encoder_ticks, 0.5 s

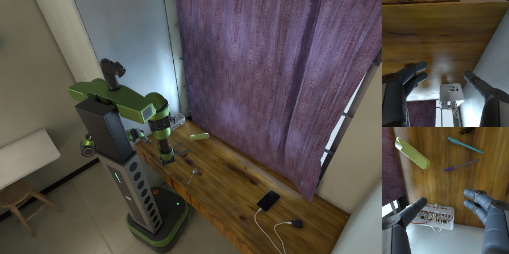R joints -50 3 129 -47 -98 -141, 414 0 201, 21 -11 -97, -95 20 -23, 70, tips 0 -44 144, 12 43 145, -12 43 145. L joints -31 -44 134 -51 -77 -66, 303 212 51, 46 -8 -89, 37 92 10, 70, tips 0 44 144, 12 -43 145, -12 -43 145. Torso joints 594. Base. Camera -585 -914 1279, 63 45 -64, 52 -85 -9
1483,2081,3511,1512,932,445,70,0,-44,144,12,43,145,-12,43,145,1696,1552,3569,1467,1175,1300,70,0,44,144,12,-43,145,-12,-43,145,594,0,0,2048

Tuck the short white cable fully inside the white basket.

1456,2053,3543,1476,914,427,70,0,-44,144,12,43,145,-12,43,145,1695,1552,3569,1466,1175,1301,70,0,44,143,12,-43,145,-12,-42,145,594,0,0,2048
